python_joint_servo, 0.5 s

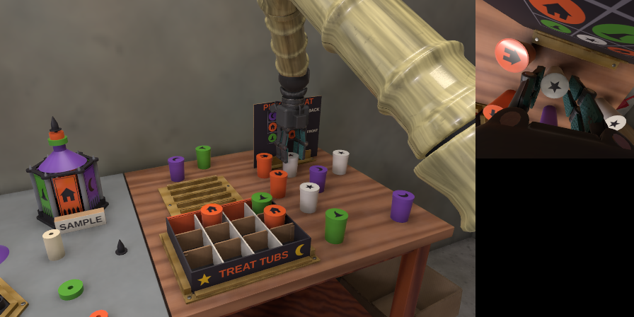R joints 134 28 -63 89 38 -52 -39, 436 -892 872, 0 0 -100, -76 -65 0, 46. Torso joints 534. Base. Camera 288 124 1302, 27 -87 -40, -96 -29 -1
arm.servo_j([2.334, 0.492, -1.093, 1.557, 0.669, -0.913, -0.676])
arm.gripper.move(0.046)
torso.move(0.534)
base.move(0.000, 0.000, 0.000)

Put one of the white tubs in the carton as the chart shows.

arm.servo_j([2.396, 0.414, -1.156, 1.577, 0.641, -0.992, -0.693])
arm.gripper.move(0.041)
